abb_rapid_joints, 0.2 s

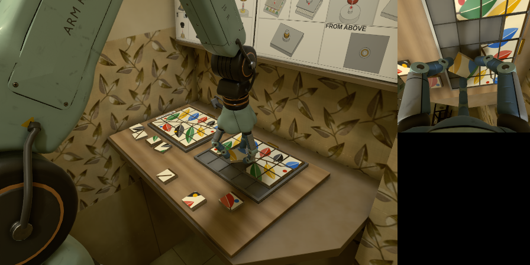R joints 4 28 113 4 26 47, 456 -31 876, 9 2 -100, 56 -82 4, 46, tips 0 -30 145, 28 16 146, -27 14 145. Torso joints 276. Base. Camera -68 -288 1294, 70 50 -51, 54 -84 -9
MoveAbsJ [4.5,27.8,113.3,4.3,26.0,47.3], vmax, fine, tool0;
g_MoveTo 46.1;
Set_thumb [0.0,-30.3,145.4];
Set_index [28.0,15.6,145.6];
Set_middle [-27.3,14.2,145.4];
Set_torso [275.7];
Set_base [0.0,0.0,0.0];

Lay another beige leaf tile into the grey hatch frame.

MoveAbsJ [2.9,31.2,107.2,4.3,27.5,72.1], vmax, fine, tool0;
g_MoveTo 31.2;
Set_thumb [0.0,-21.7,142.6];
Set_index [13.3,8.8,140.0];
Set_middle [-12.4,8.2,140.4];
Set_base [-0.1,0.0,0.0];
